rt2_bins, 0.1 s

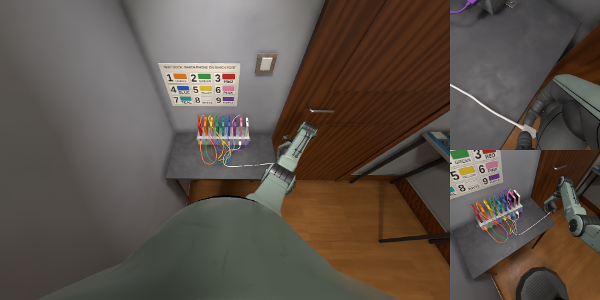R 558 -322 785, -64 14 -76, 77 12 -63, 1, tips 23 42 128, 24 69 130, 8 54 78, -13 50 69. Base. Camera 102 2 1574, 58 1 -82, 2 -100 0

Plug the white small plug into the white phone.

0 128 128 128 123 119 128 255 128 128 128 128 128 128 128 128 128 128 128 128 128 128 128
